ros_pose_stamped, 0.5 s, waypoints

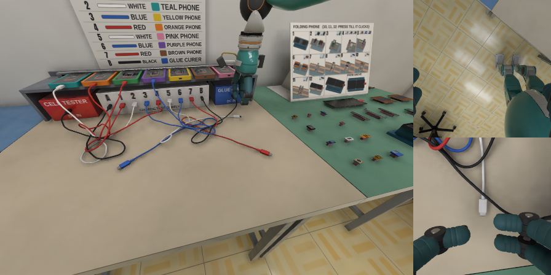R 386 -445 62, 0 0 -100, 75 -67 0, 22, tips 0 -20 130, 12 19 131, -12 19 131. L 346 331 490, 0 0 -100, 0 -100 0, 126, tips 0 75 145, 12 -74 147, -12 -74 147. Base. Head -46 39. Camera 168 -61 256, 54 -56 -63, -72 -70 0
right_pose: {position: {x: 0.3859, y: -0.4454, z: 0.0619}, orientation: {x: -0.912, y: -0.409, z: 0.000, w: 0.000}}
right_gripper: {position: 0.0218}
right_thumb: {thumb_x: 0.0000, thumb_y: -0.0200, thumb_z: 0.1298}
right_index: {index_x: 0.0115, index_y: 0.0187, index_z: 0.1306}
right_middle: {middle_x: -0.0115, middle_y: 0.0189, middle_z: 0.1308}
left_pose: {position: {x: 0.3459, y: 0.3306, z: 0.4904}, orientation: {x: -1.000, y: 0.000, z: 0.000, w: 0.001}}
left_gripper: {position: 0.1261}
left_thumb: {thumb_x: 0.0000, thumb_y: 0.0751, thumb_z: 0.1454}
left_index: {index_x: 0.0115, index_y: -0.0741, index_z: 0.1465}
left_middle: {middle_x: -0.0115, middle_y: -0.0741, middle_z: 0.1465}
base: {forward: 0.0000, left: 0.0000, turn_left: 0.000}
head: {pan: -0.800, tilt: 0.682}

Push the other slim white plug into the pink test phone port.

right_pose: {position: {x: 0.3854, y: -0.4456, z: 0.0539}, orientation: {x: -0.916, y: -0.401, z: 0.000, w: -0.001}}
right_gripper: {position: 0.0216}
right_index: {index_x: 0.0115, index_y: 0.0186, index_z: 0.1304}
right_middle: {middle_x: -0.0115, middle_y: 0.0196, middle_z: 0.1300}
left_pose: {position: {x: 0.3460, y: 0.3305, z: 0.4903}, orientation: {x: -1.000, y: 0.000, z: 0.000, w: 0.001}}
head: {pan: -0.798, tilt: 0.682}
